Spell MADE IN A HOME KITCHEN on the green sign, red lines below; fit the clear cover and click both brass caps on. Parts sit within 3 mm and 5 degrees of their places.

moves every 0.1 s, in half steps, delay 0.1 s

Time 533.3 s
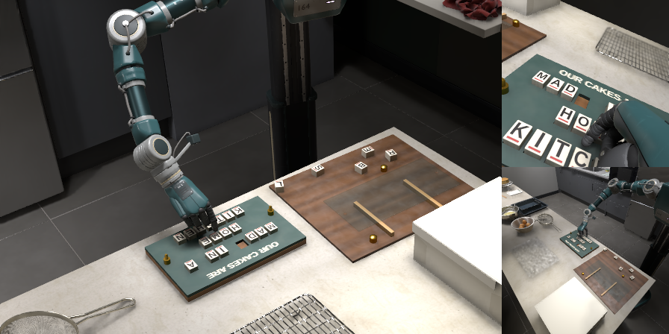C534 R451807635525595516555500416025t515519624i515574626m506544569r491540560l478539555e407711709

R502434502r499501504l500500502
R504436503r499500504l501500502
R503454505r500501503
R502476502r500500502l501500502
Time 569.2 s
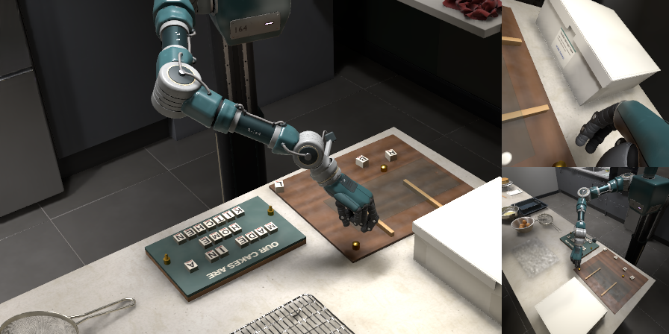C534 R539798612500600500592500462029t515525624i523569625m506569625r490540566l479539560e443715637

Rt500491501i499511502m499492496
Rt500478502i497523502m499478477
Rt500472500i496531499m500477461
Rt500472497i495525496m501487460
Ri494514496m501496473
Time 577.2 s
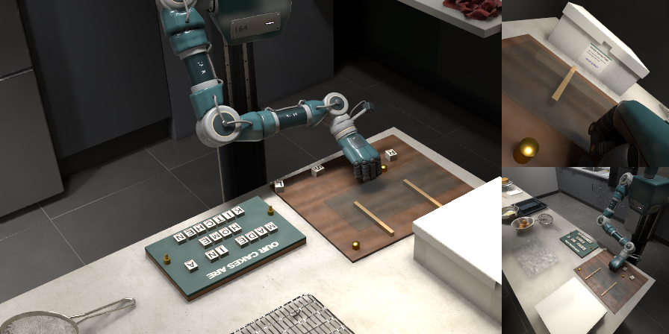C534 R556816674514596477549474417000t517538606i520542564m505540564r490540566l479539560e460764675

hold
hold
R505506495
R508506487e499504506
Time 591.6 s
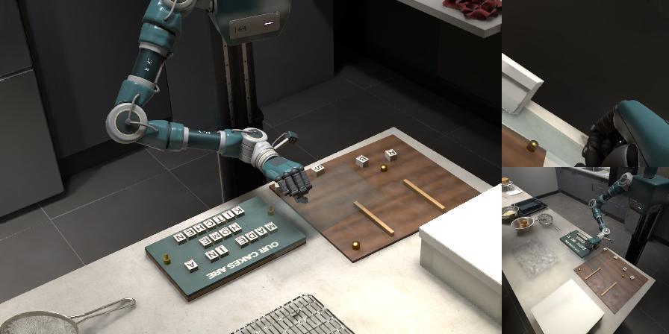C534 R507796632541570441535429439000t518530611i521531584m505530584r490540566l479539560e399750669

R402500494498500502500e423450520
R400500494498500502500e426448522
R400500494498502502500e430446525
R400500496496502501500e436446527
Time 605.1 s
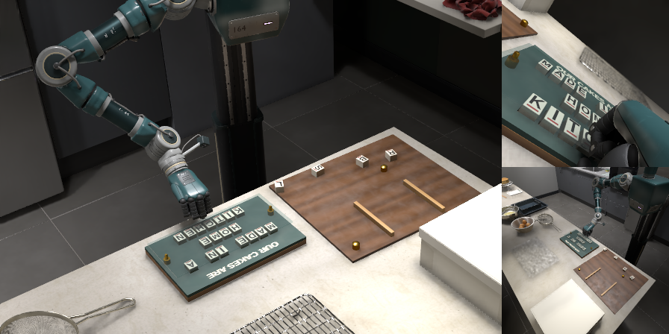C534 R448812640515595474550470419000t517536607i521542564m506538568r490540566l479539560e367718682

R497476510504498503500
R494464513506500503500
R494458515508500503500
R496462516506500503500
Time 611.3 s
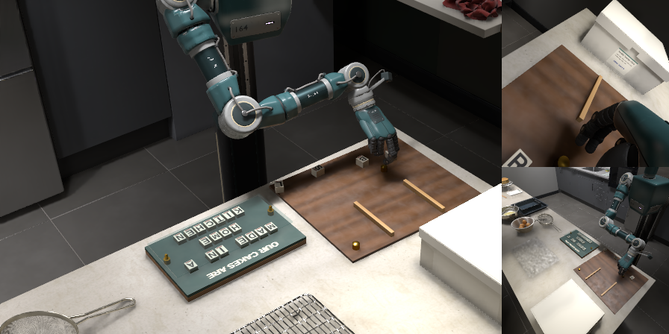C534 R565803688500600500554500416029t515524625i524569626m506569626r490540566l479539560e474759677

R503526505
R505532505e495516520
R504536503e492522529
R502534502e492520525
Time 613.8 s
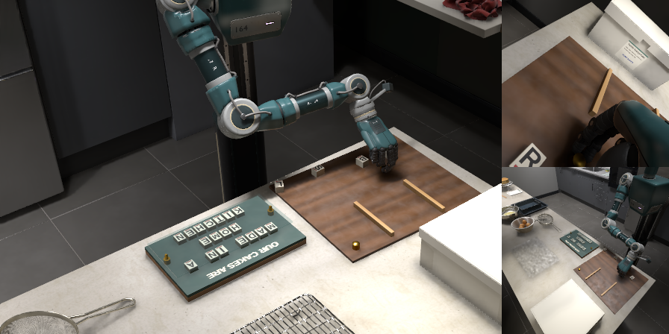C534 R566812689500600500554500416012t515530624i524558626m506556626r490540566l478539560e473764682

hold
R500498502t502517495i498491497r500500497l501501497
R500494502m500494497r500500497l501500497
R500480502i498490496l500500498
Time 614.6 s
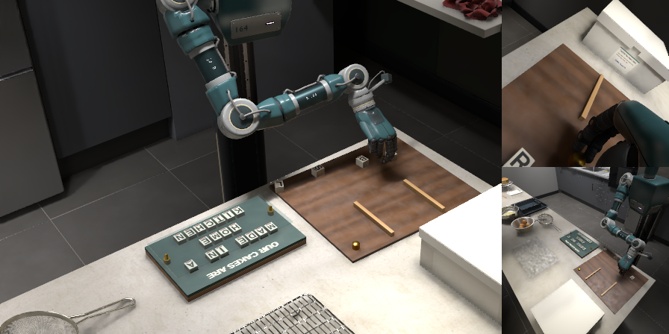C534 R563800688500600500554500416009t515533624i524558626m506556625r491540559l479540554e472762678

R414462450t502519494i497488496m500493497l500501498e423496447
R397484441t502521492i497487495m500492496r499501498e400500450
R395494441t502522492i497486495l500501499e393496457
R397500441r499501499e388492460
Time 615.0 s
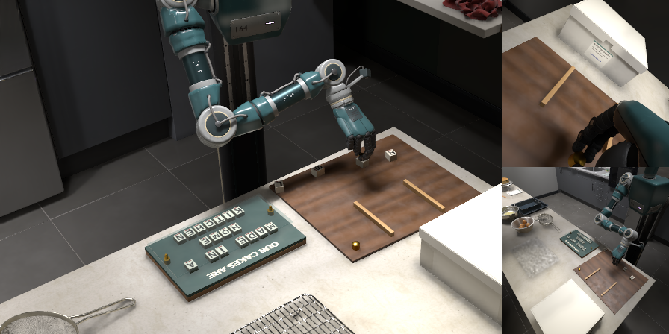C534 R544795677501600500554500416008t515534624i524559626m506556625r490541556l478541552e453761669

R399500442t502518494i498487495m500493497r500502499l500501499e386486466
R399500442t502514496i498488496m500495498e385478472
R401500442e382470478
R401500442t502515495i497489496
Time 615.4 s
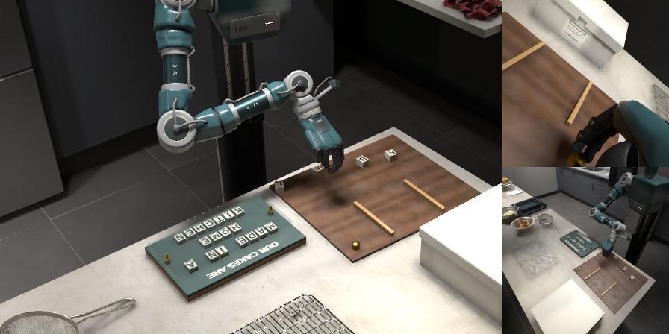C534 R523795664500600500554499416009t514533624i524558626m507556625r490543556l478542551e430757663

R401500442
R399502442
R401504442e387446502
R408508447
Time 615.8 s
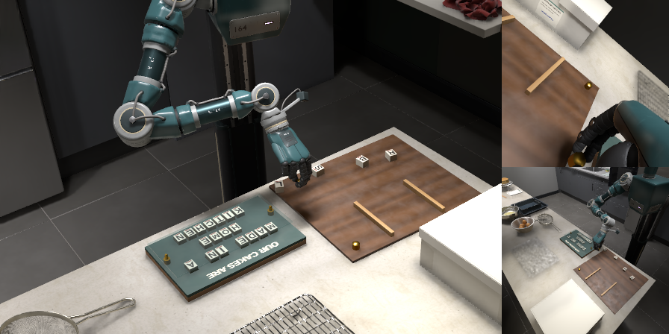C534 R502795652500600500554499416009t514533624i524558626m506556625r490543556l478542551e406748663

R420516452
R442522468
R466524481
R489514494t502517494
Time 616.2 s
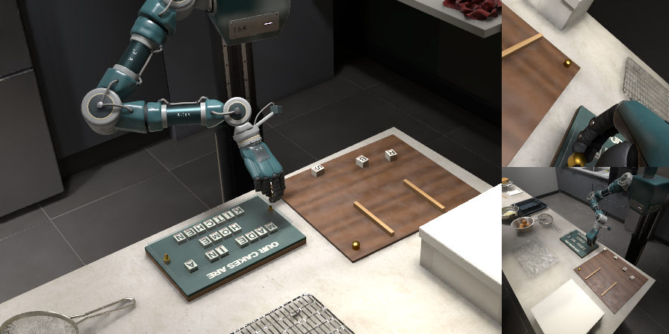C534 R489799644500600500554500416009t514533624i524558626m506556625r490543556l478542551e393742666

Rt502516495
R500500502i498489496
R500500502t502515495
hold
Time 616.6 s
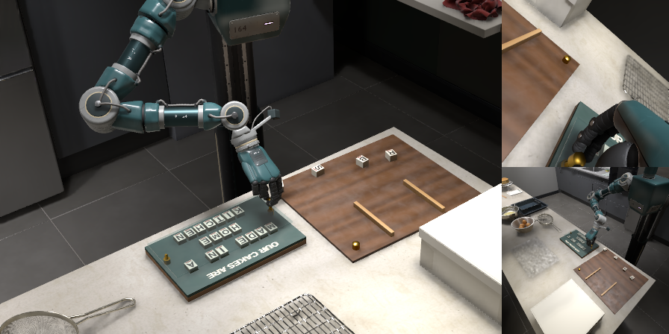C534 R489800644500600500554500416009t514533624i524558626m506556625r490543556l478542551e392741666

R500504502
R498508502
R498512502
R500512502
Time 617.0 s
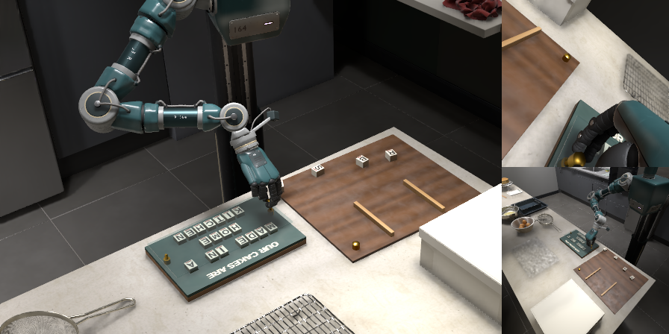C534 R488801643500600500554500416009t514533624i524558626m506556625r490543556l478542551e392742666

R502510502
R501510504t503517495
R501510504t503519494i498488496m499493497
Rt504521492i497487495m499492496
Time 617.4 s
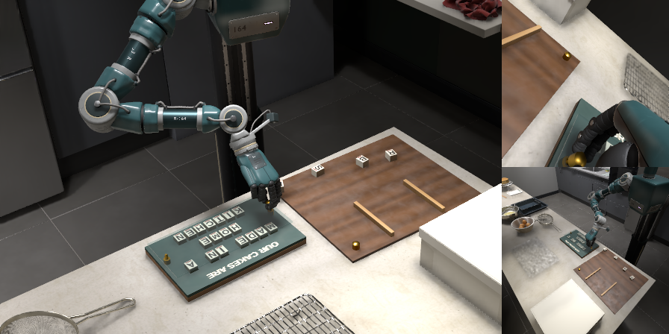C534 R488802643500600499554499416009t514533624i524558626m506556625r490543556l478542551e392742667

R503508505t504522492
hold
Ri497487495
R503500505
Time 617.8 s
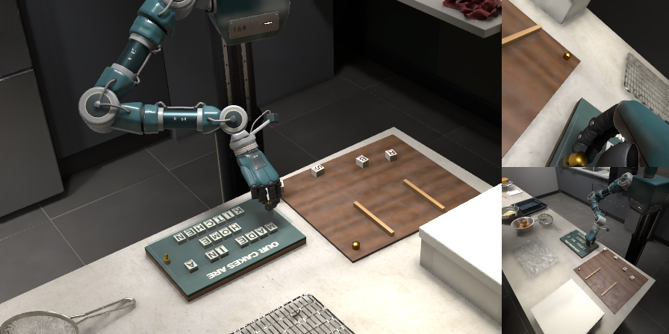C534 R488803643500600499554499416008t513534624i524558626m506556625r490543556l478542551e392742667

R503494506
R503496506
R503502505t504519493i498488495m500495497
R502506502i498487495m500495498
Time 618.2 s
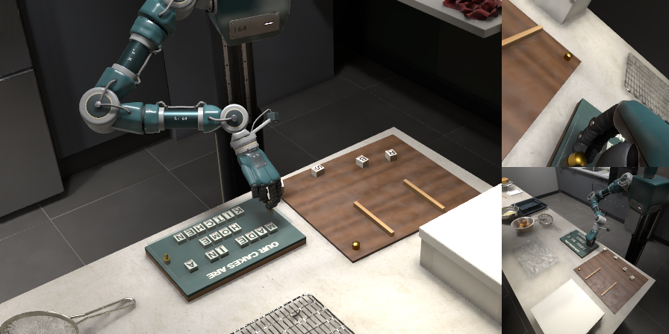C534 R489802644500600500554500416008t514534624i524558626m506555624r490543556l478542551e392743667

R502508502
Rt503518494
hold
hold
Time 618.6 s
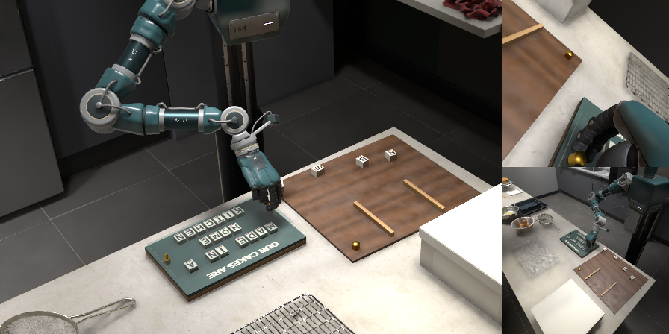C534 R489804644500600500554500416008t514534624i525558626m506556625r490543556l478542551e393743667

hold
hold
R503498505
hold
hold
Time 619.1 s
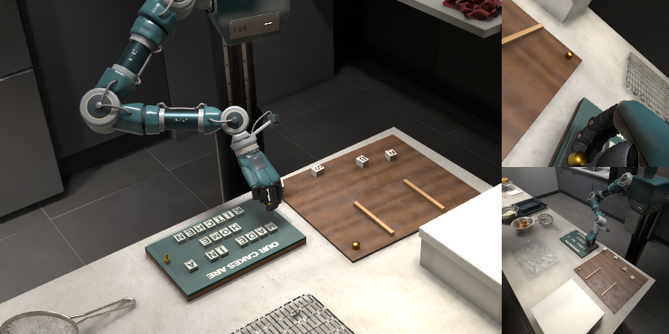C534 R489803644500600499554500416008t514534624i525558626m506556625r490543556l478542551e393743667

Rt504515495i496488495m500496498
hold
hold
R502502502t504515495
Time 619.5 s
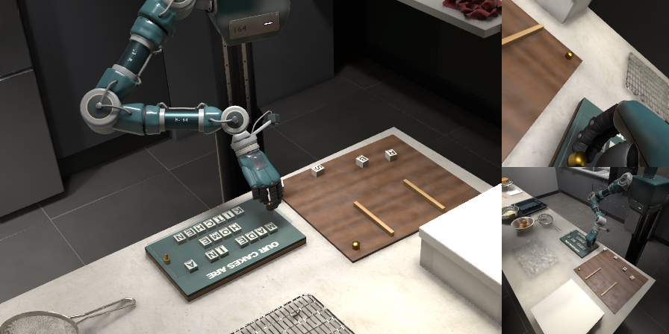C534 R489803644500600499554500416009t514534624i524559626m506556625r490543556l478542551e393743667

R502506502
R502510502
R502512502
R502514502t503517494
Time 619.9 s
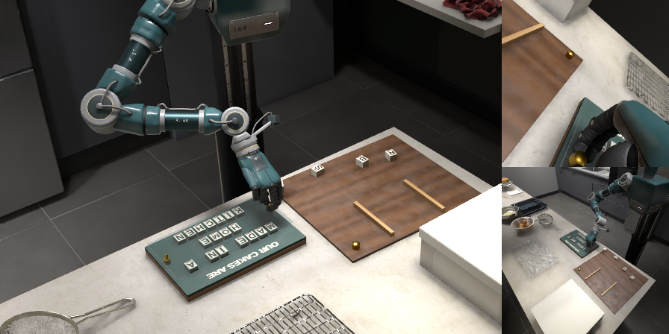C534 R489804644500600499554499416009t515533624i523558626m506555624r490543556l478542551e393744667

R502516502500500500500t503519493i498487495m500496499e498498500
Rt503521492i498486495m500494498
R500514502t504522492
hold
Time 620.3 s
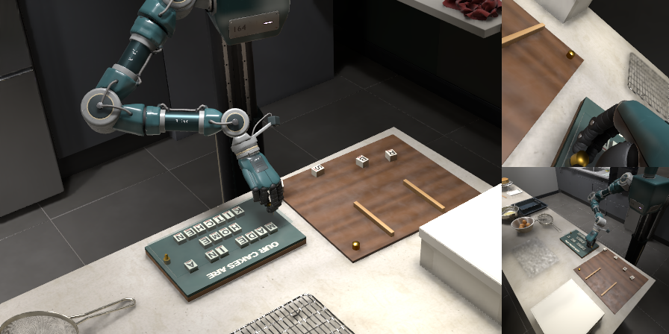C534 R489805644501600499555499416007t515534624i524557625m506555625r490543556l478542551e393743667

hold
R499506504
R499500504
R500496502
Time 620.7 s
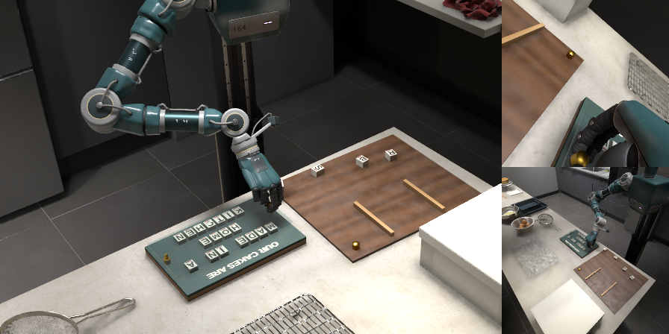C534 R489805644501600499554499416007t515534624i524557625m506556625r490543556l478542551e393743667

R502494502
R501494504
hold
R502498502
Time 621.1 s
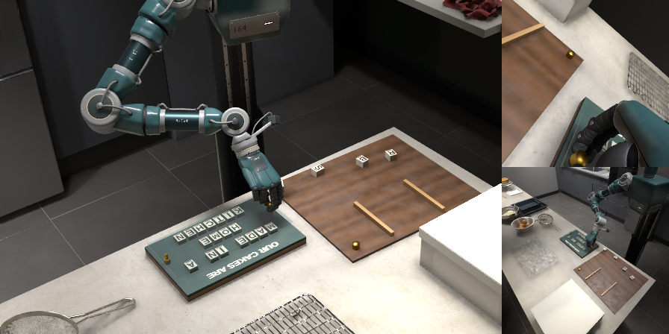C534 R489804644500600499554499416007t515534624i525557626m506556625r490543556l478542551e393743667

Rt503521492i496485494m500493497
R502498502
R502494502
R502488502
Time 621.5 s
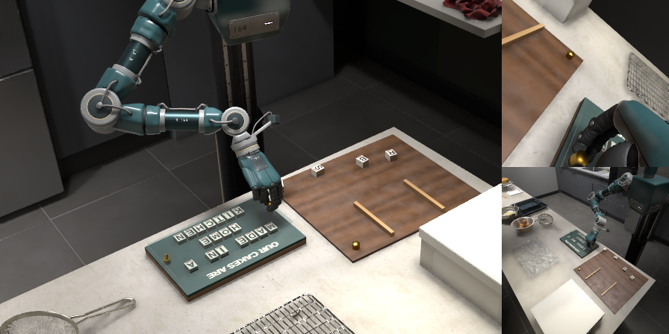C534 R489804644500600499554499416007t515534624i524558626m506556625r490543556l478542551e393743667

R502484502
R500484502
R500490502
hold
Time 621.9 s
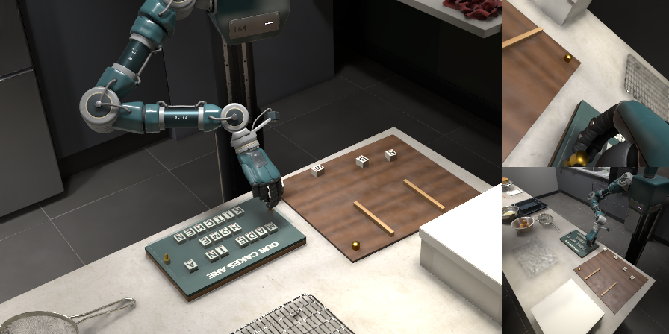C534 R489801644500600499554499416007t515534624i524558626m506556625r490543556l478542551e392742666

hold
R503502505
R503506506
R501508506
R502508502
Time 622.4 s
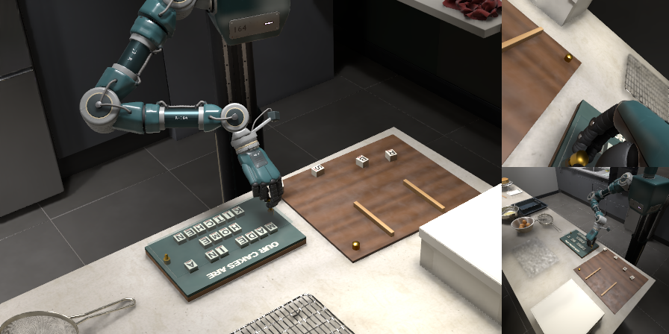C534 R489802645500600499554499416007t515534624i524558626m506556625r490543556l478542551e393742667

R502508502
R502508502
hold
hold
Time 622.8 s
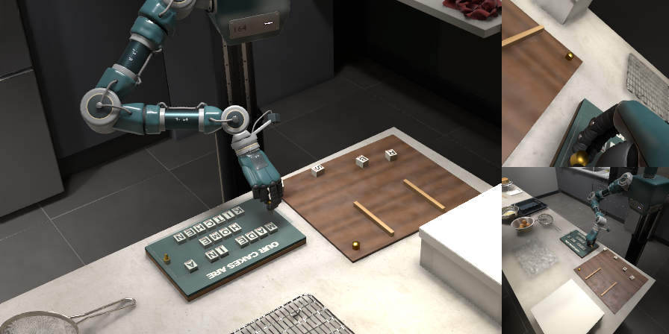C534 R489803644500600499554499416007t515534624i524558626m506556625r490543556l478542551e393743667

hold
R501504504
R501508504
hold
Rt502520493
hold
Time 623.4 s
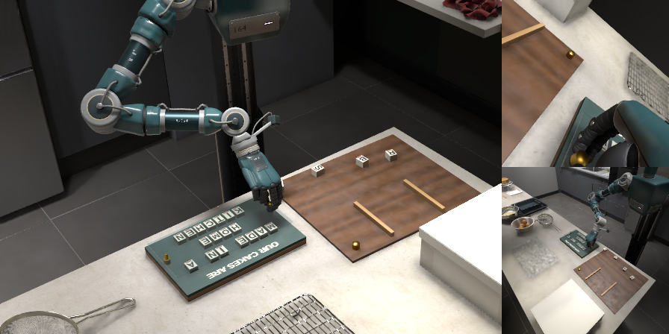C534 R489805644500600499554499416007t515534624i524558626m506556625r490543556l478542551e393743667

hold
Rt502510497i499492497m500496498
Rt501500500i500501500m500499500
Rt501499500m500501500
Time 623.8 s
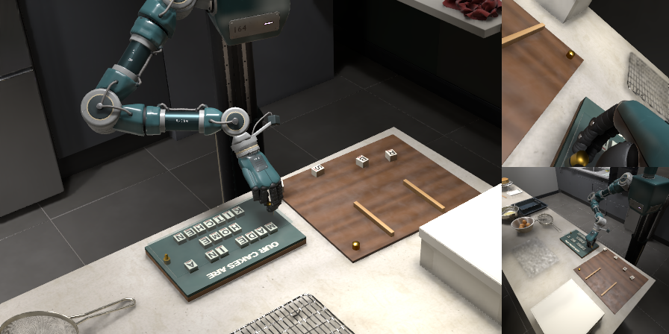C534 R489805644500600499554499416008t514534624i524558626m506556625r490543556l478542551e393743667

Rt500499500i499502500m500502500
Rt500498500i499502500m500502500
Rt500498500i500502500m500503500
Rt501495500i500506500m500508500r500498504l500498503
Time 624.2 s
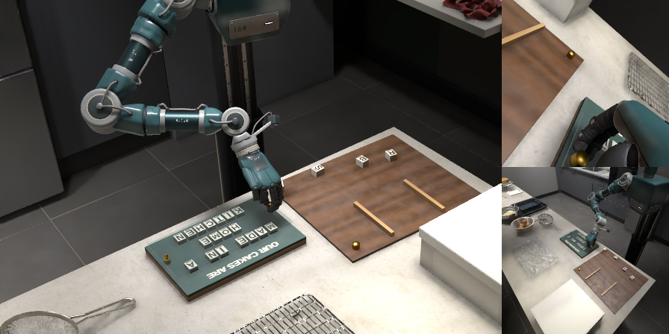C534 R489805644500600499554499416013t514532624i523561626m506559626r490543556l478542551e393743667

Rt501496500i500505499m500508499l500499503
Rt501498500i500503499m500505499r500498507l501498506
Rm500501500l501500504
Rm500499500r500500503l500500503
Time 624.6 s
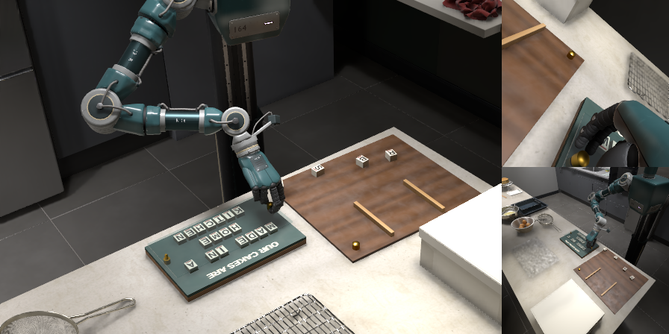C534 R489805645500600499555499416023t515528624i523566625m506567625r490541560l478540554e393743667

R500496502r500500502l500500502
R500494502r500500502
Rr500500502
Rr500500502l500500501
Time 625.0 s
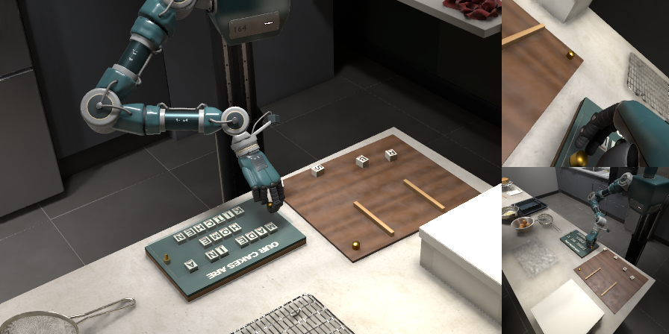C534 R489804645500600499554499416023t515528624i524566625m506566625r490541564l478540558e393743667

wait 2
Rt500504500i500496500m501496500l501499501
hold
Rt500504500i500496500m500496500
Rt500504500i500496500m500495500
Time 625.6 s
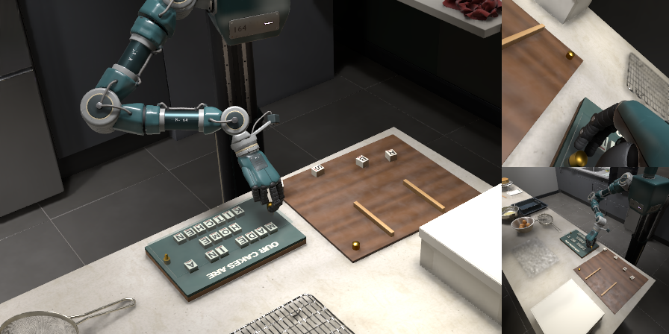C534 R489804644500600499554499416016t515531624i524562625m507563625r490541566l479539560e393743667

Ri500496500
Rt500499500i500500501m500495500
Rt500505498i500498499m500498499
Rt501515495i499493497m499494497r500500497l500500498
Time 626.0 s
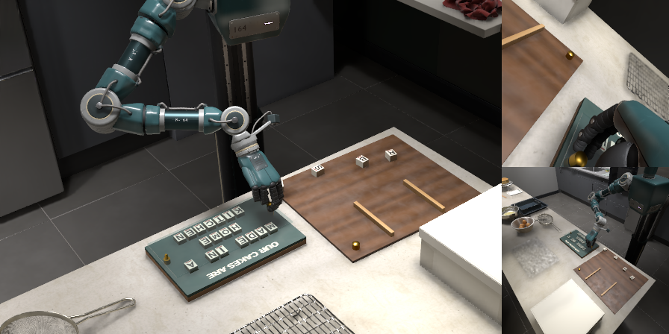C534 R489804644500600499554499416013t515532624i524561626m507559626r490541566l479539560e393743667

Rt502519494i499492497m499493496
Rt502517494r500500497l501500497
Ri498492497m500492496r500500497l501501497
Rr500500497
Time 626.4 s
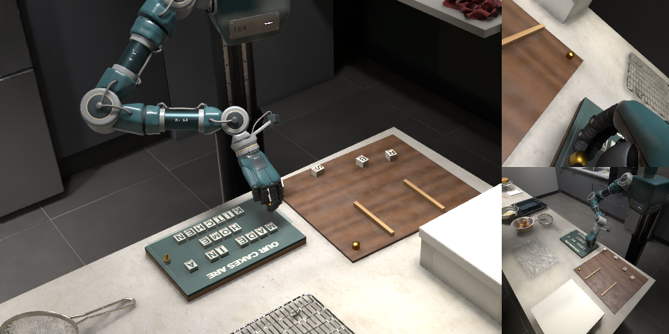C534 R489804644500600499554499416009t515535623i524560625m506559625r490540563l479539557e393743667

Ri498491497r500500497l500500498
Rr500500497l500500498
hold
Rt502517494m499491496r500501497l500501498
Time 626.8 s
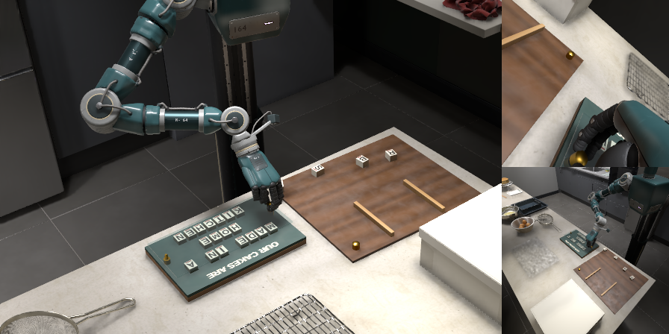C534 R489804644500600499554499416009t515535623i524560625m506559625r490540559l479540554e393743667

Rt502518494i498490497l500501498
R502502502
R502508502t502519493r499501499l500501499
R502512502
